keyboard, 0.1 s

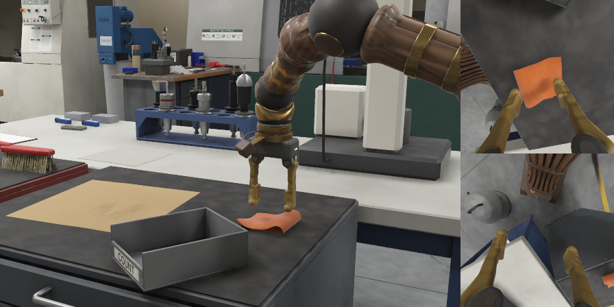R 529 219 991, 0 100 0, -95 0 -32, 100. L 81 317 1011, -1 100 1, -88 -1 47, 57. Camera 1250, 0 22 98, 100 0 0

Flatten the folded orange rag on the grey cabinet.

-
